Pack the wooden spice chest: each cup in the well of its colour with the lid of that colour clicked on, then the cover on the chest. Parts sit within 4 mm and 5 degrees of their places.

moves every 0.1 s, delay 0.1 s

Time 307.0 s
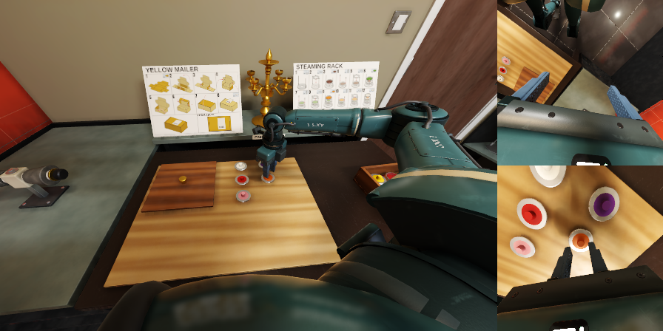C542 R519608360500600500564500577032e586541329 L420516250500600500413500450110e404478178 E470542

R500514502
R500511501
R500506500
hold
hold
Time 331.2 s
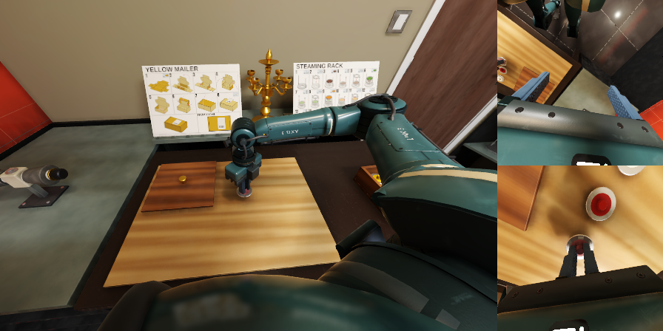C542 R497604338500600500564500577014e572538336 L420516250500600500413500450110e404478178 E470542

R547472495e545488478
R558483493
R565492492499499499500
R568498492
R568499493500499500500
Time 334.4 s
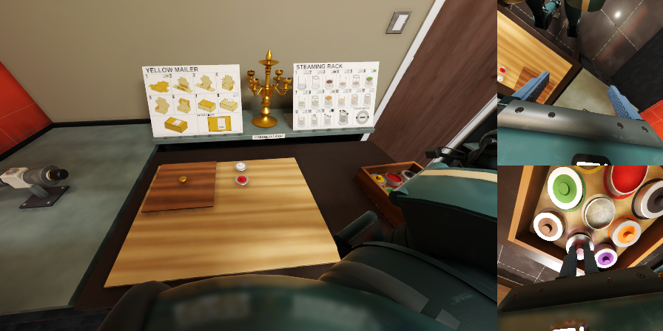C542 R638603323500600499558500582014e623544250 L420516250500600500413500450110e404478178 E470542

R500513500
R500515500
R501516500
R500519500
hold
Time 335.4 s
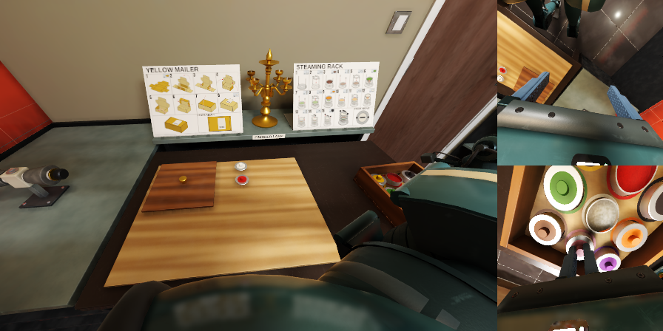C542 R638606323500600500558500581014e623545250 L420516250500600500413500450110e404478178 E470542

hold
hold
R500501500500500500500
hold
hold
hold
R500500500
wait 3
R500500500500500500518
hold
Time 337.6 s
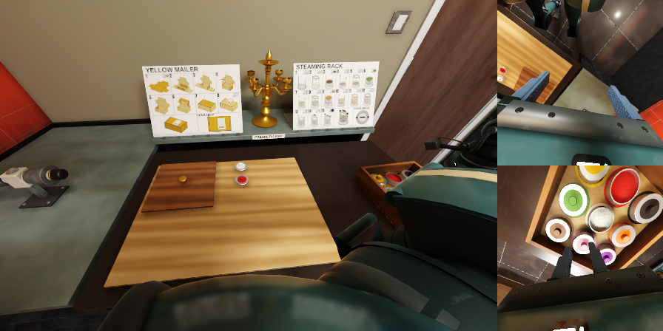C542 R632595325501600500558500581032e624542250 L420516250500600500413500450110e404478178 E470542

R439496515500501500500
R435500516
R433501517500501501500e502499532
R432500517500502501500e501499538
R433500516e498500544
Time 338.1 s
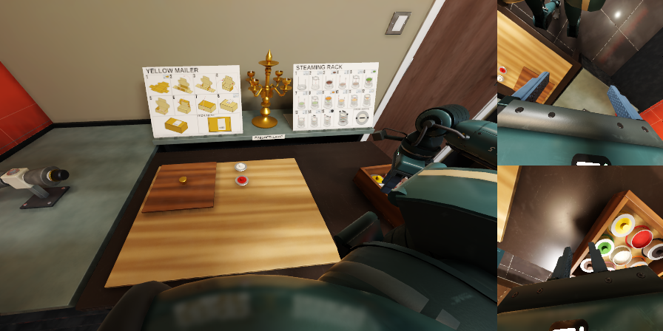C542 R599594333500600500559500581032e625542260 L420517250500600500413500450110e404478178 E470542

R433500517
R433500517500501501500
R433500516
R433500516500502501500
R432500517
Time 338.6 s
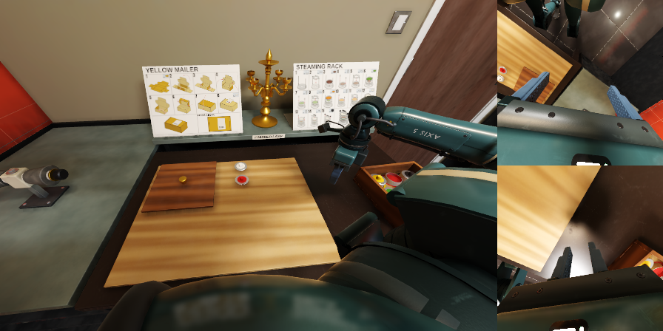C542 R563593341500600499561500580032e620539288 L420516250500600500413500450110e404478178 E470542

R433500517
R433500516500501500500
R433499516e452492552
R432499517500501501500e447492548
R432499517501501501500e445493541
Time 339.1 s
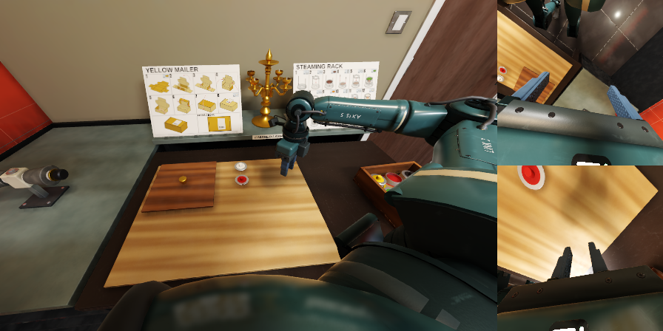C542 R528593349501600499563500578032e600535319 L420516250500600500413500450110e404478178 E470542

R435504515e442498535
R438509514500501500500e443500528
R449518512
R464527509
R480529506
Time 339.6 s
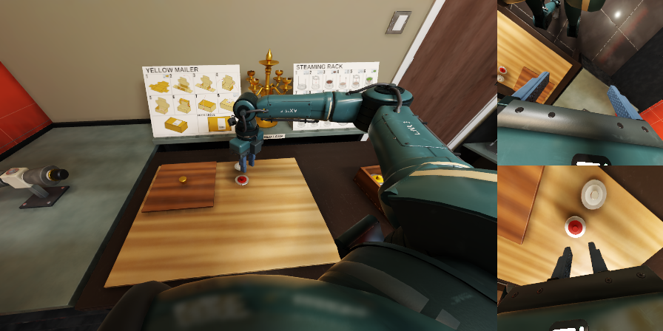C542 R497599356501600499564500577032e570534336 L420516250500600500413500450110e404478178 E470542

R493525504501501501500
R499516502
R501507500
hold
hold
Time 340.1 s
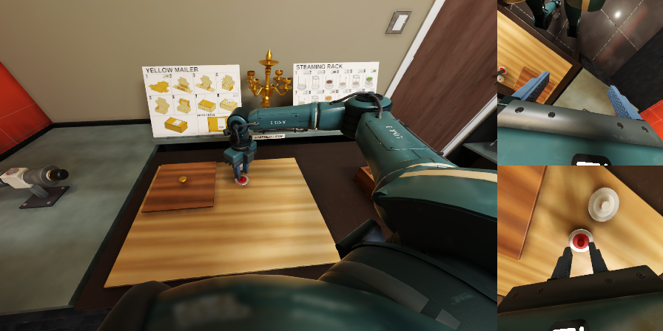C542 R493608357500600500565500576032e565539338 L420516250500600500413500450110e404478178 E470542

R500500500
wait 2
R499505501
R499509502
R499513502
R500514501
R500511500
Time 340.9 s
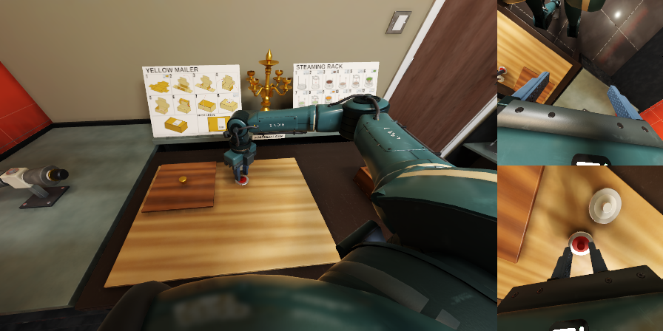C542 R493611358500600500565500576032e564540338 L420516250500600500413500450110e404478178 E470542

R500506500
R500502500
hold
R500500500
hold
R500500500500500500468
hold
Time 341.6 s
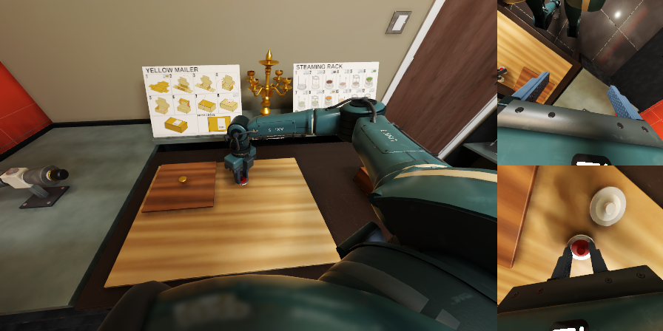C542 R493614358500600500565500576032e563542338 L420516250500600500413500450110e404478178 E470542

hold
hold
hold
hold
R500499500
R500492500
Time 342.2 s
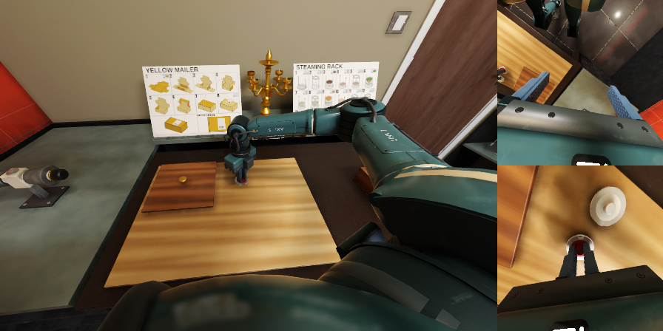C542 R493614358500600500565500576014e563542338 L420516250500600500413500450110e404478178 E470542

R501483500
R505471500
R512462500
R524460499500499500500
R537466499
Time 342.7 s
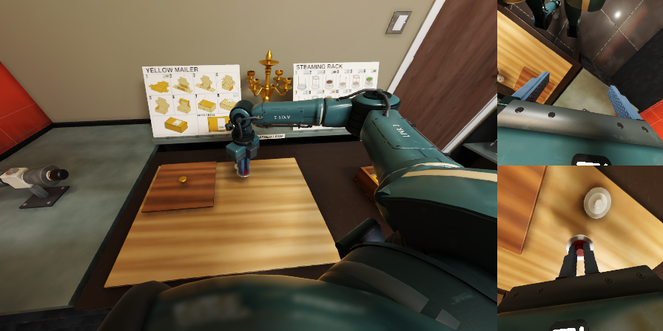C542 R497601358500600500564500576014e567537337 L420516250500600500413500450110e404478178 E470542

R551477499499499500500e546489481
R561487499
R566494498500499499500
R567498499500498499500
R567500499
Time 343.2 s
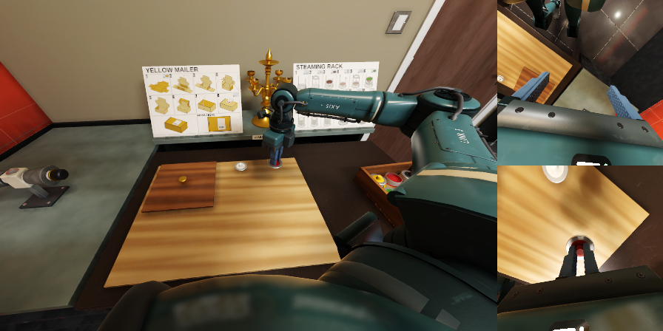C542 R526592357500600500563500578014e591534326 L420516250500600500413500450110e404478178 E470542

R566501498
R566500498500499500500
R567500498
R567501498500499499500
R566501498500499499500
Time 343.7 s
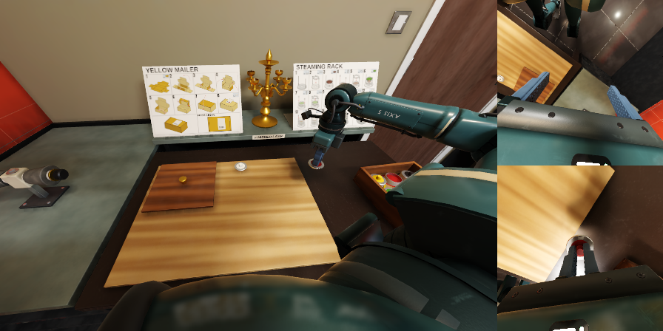C542 R561592357499600500561501579014e612537304 L420516250500600500413500450110e404478178 E470542

R566500499e516507464
R567500498500499500500e513508468
R567500498500498500500e510505473
R566500498e507503478
R566500498500499499500e505503483
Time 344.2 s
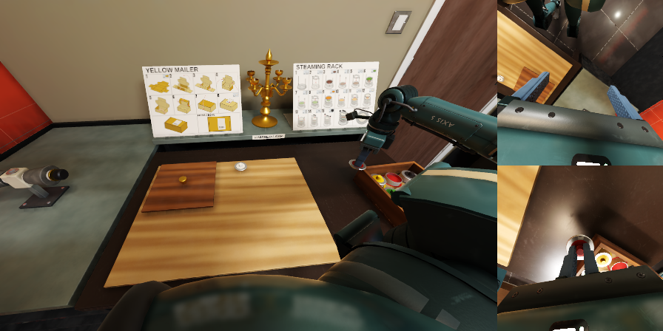C542 R596592356499600500560501580014e621540286 L420516250500600500413500450110e404478178 E470542

R565500498500499499500e503503489
R561503498
R553506499500499499500
R538514500
R523521500
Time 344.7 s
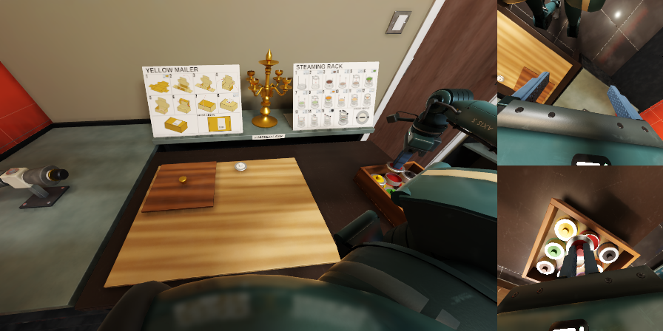C542 R628593355500600499559501581014e622540281 L420516250500600500413500450110e404478178 E470542

R510522501
R503519501
R500511500
R500504500
hold
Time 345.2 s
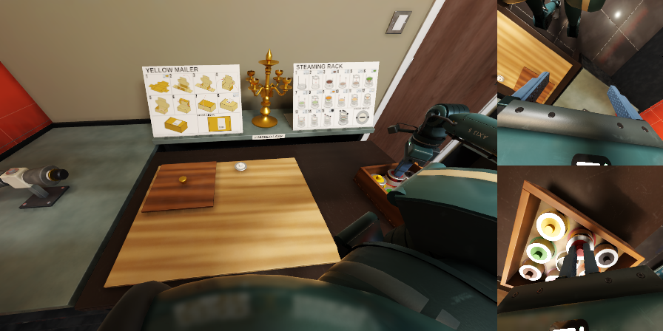C542 R632602355500600499558500581014e622540281 L420516250500600500413500450110e404478178 E470542

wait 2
R501502501
R502504502
R502507501
R501510500
R500512500e499504499
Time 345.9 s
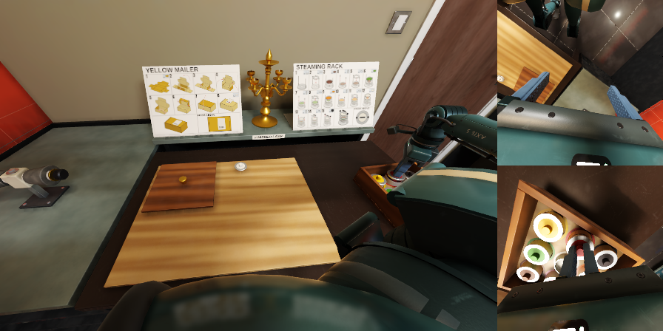C542 R633604356500600499558500581014e622540282 L420516250500600500413500450110e404478178 E470542

R500514500
R500514500
R500517500
R500517500
R500516500
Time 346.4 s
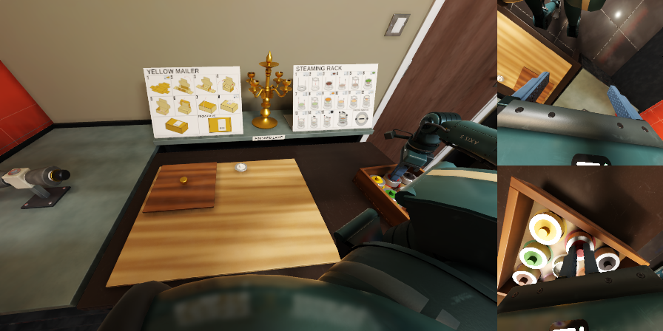C542 R633608357501600500558500581014e622542284 L420518250500600501413501450110e404479179 E470542

R500510500
R500504500
R500502500500499501500
hold
hold
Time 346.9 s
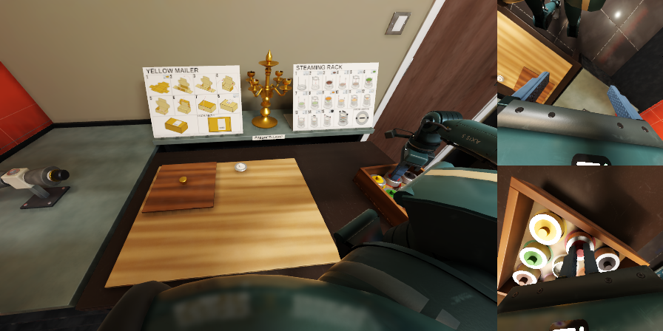C542 R633607356500600500558500581014e622542282 L420517250500600500413500450110e404479178 E470542

R500500500500500500500
hold
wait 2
R500500500500500500518
hold
hold
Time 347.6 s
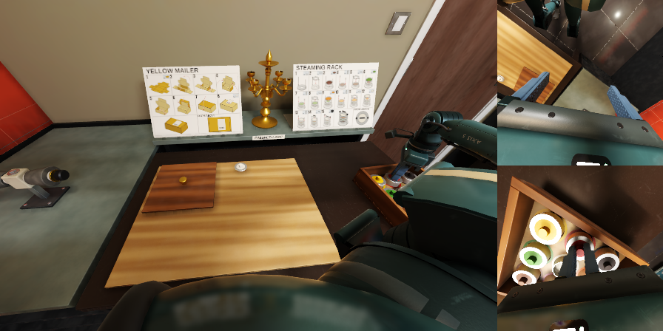C542 R633607356500600500558500582020e622542282 L420517250500600500413500450110e404479178 E470542

hold
hold
R500495500
R500487500
R497478500
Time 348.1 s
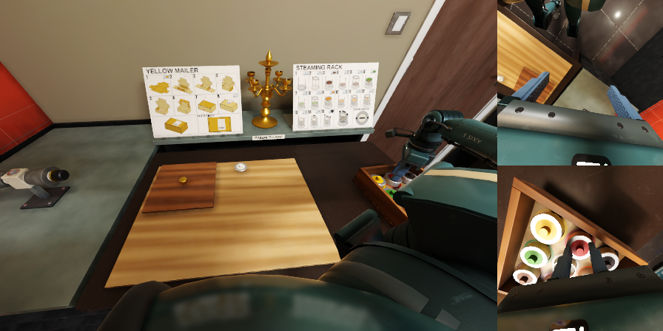C542 R633606356500600500558500582032e622542282 L420517250500600500413500450110e404479178 E470542

R491472501
R477475503
R463482506499501500500e499500503
R449490509e497502509
R439496511500501500500
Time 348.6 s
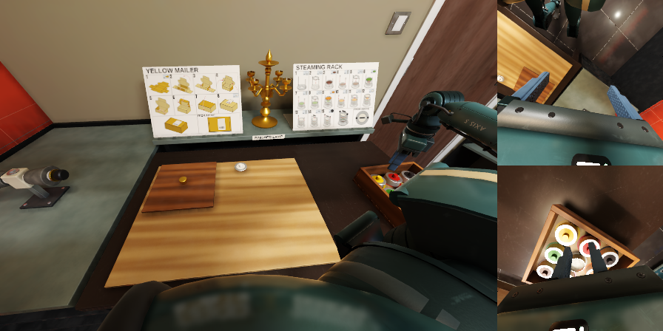C542 R621594358501600500559500581032e622540282 L420517250500600500413500450110e404478178 E470542

R434499511
R433501510500501501500
R433500511
R433500511500501501500
R433500511500501500500
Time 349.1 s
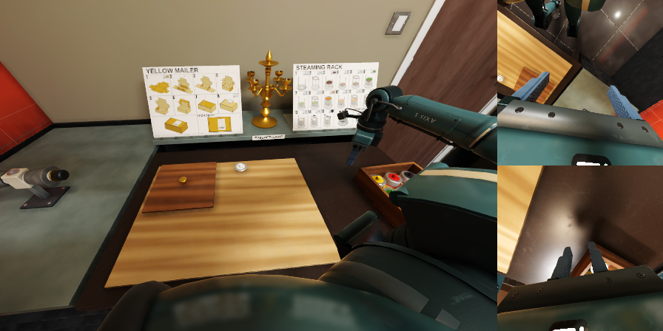C542 R586594363500600500560500580032e618539293 L420517250500600500413500450110e404479178 E470542

R434500511500502500500
R433500511
R433500510500501501500
R433500510e465492539 Le500500499
R433500511500501501500e461492538
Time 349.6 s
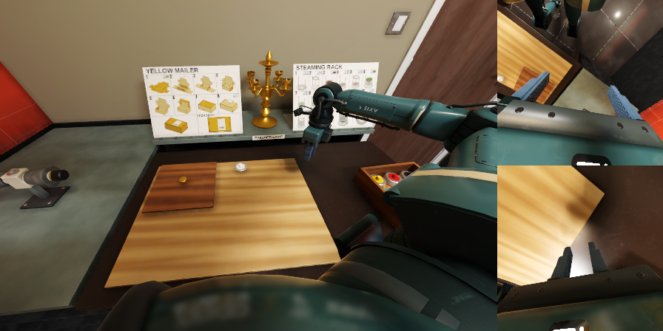C542 R551594368500600500562500579032e606536313 L420517250500600500413500450110e404479178 E470542

R434499512e456492536
R434501510500501500500
R434500510500501500500
R433500510
R436505510500501501500
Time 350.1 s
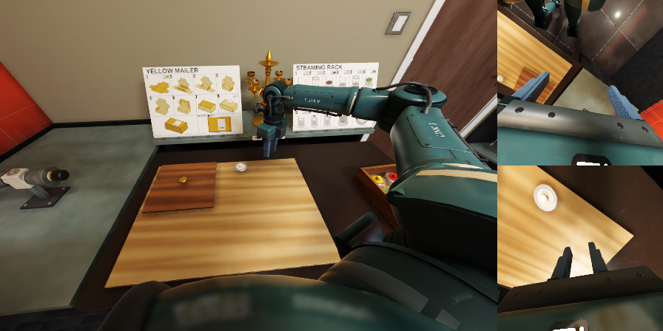C542 R516594374501600499563500578032e581533332 L420517250500600500413500450110e404479178 E470542

R442512509
R456521507501501500500
R470528505501501500500
R485528503
R495523501
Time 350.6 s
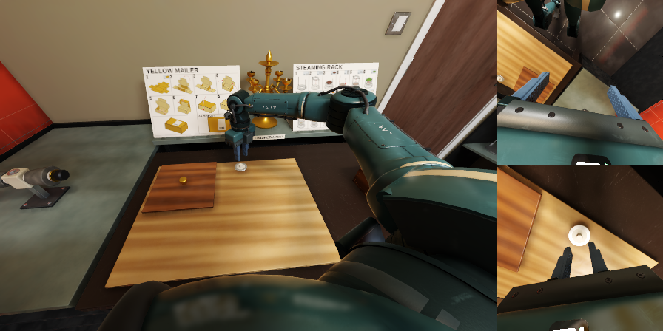C542 R492604377501600499564500577032e556537339 L420517250500600500413500450110e404479178 E470542

R500514500
hold
R500501500
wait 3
R501504501
R501508501
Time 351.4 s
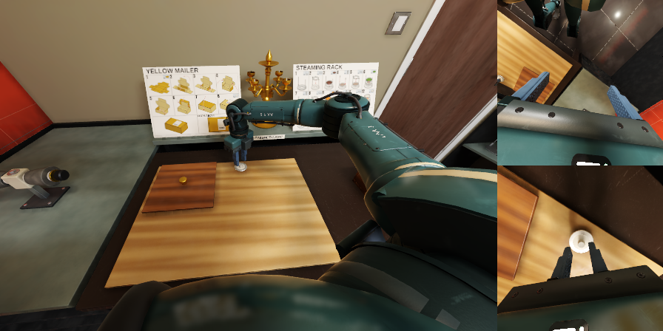C542 R491609377500600500564500577032e554540339 L420517250500600500413500450110e404479178 E470542

R500512501
R500513501
R500511500
R500506500
R500502500
